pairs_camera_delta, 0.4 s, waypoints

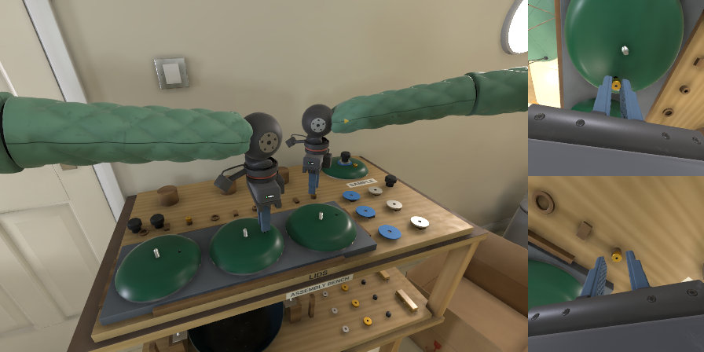R 154 34 753, 4 88 47, 40 -45 80, 30. L 0 107 558, 5 88 48, -28 -45 85, 14. Base. Camera 455, -4 -88 -47

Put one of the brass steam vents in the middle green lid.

R: position x=+0 y=+0 z=+0 | L: position x=+1 y=+12 z=+5 rotation rx=+0.1 ry=+0.1 rz=+0.1 grip=-6 | base forward=+0 left=+0 turn_left=+0.0
